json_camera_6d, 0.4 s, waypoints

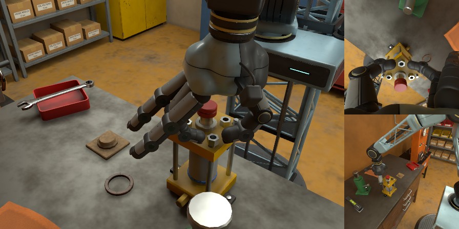R 65 40 508, -6 82 57, -99 2 -13, 26, tips 0 -26 158, 30 120 161, 0 24 160, -30 124 157. Base. Camera 1398, 0 -81 -58
{"arm": {"position": [0.065, 0.040, 0.508], "rotation": [0.122, 0.572, -0.811, -0.991, 0.021, -0.133], "gripper": 0.026, "thumb": [0.000, -0.026, 0.158], "index": [0.030, 0.120, 0.161], "middle": [0.000, 0.024, 0.160], "ring": [-0.030, 0.124, 0.157]}, "base": [0.000, 0.000, 0.000]}

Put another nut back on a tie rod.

{"arm": {"position": [0.055, 0.005, 0.495], "rotation": [0.433, 0.519, -0.737, -0.900, 0.202, -0.386], "gripper": 0.026, "thumb": [0.000, -0.026, 0.158], "index": [0.030, 0.126, 0.156], "middle": [0.000, 0.024, 0.160], "ring": [-0.030, 0.125, 0.157]}, "base": [0.000, 0.000, 0.000]}
